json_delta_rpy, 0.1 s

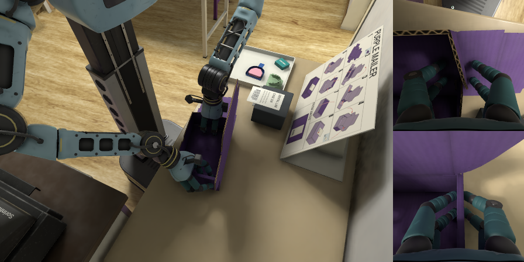R 468 -184 835, 63 26 -73, 38 -92 0, 2, tips 19 -7 130, 19 12 130, -19 12 131, -19 -7 130. L 353 8 818, 0 0 -100, -35 94 0, 43, tips 18 30 131, 19 -30 131, -19 -30 131, -19 30 131. Base. Camera 647 -416 1535, -37 42 -83, 79 61 -5

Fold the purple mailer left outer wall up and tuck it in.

{"right": {"grip": 0.00}}
